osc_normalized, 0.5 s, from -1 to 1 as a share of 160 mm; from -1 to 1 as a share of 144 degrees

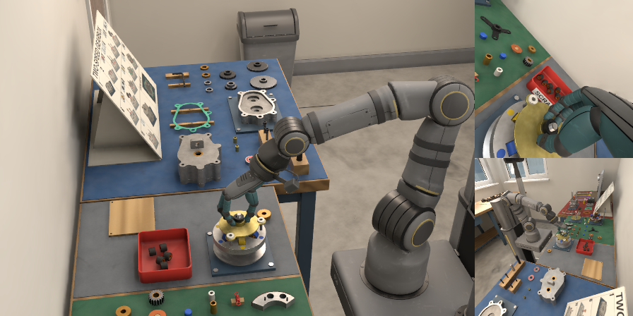R 395 -63 97, 0 0 -100, 100 -4 0, 19, tips 13 24 104, 21 54 105, 5 55 105. Base. Camera 547 993 979, -12 -82 -56, -99 15 -1

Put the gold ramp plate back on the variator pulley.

[-0.004, 0.002, -0.053, 0.000, 0.000, 0.000, 0.91, -0.011, -0.004, -0.002, 0.000, 0.000, 0.000, 0.007, -0.001, -0.001, 0.000, 0.000, 0.000]
